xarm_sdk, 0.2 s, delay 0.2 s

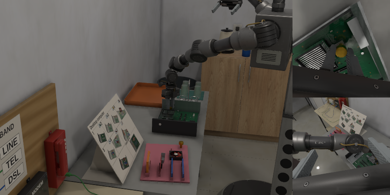R 332 25 667, 26 83 -50, 95 -30 -1, 110. L 607 64 60, 0 0 -100, -51 -86 0, 23. Base. Camera -127 1975 893, 40 -85 -35, -90 -43 1
right.set_servo_cartesian([331.9, 24.6, 667.5, -179.0, -60.0, 71.6])
right.set_gripper_position(850)
left.set_servo_cartesian([606.7, 63.5, 60.1, 179.8, -0.2, -30.3])
left.set_gripper_position(177)
base.move(0.0, 0.0, 0.0)

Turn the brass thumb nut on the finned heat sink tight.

right.set_servo_cartesian([331.4, 25.0, 667.7, -179.0, -60.1, 71.6])
left.set_servo_cartesian([606.2, 64.1, 59.8, 179.8, -0.2, -88.6])
left.set_gripper_position(0)
base.move(0.1, 0.0, 0.0)
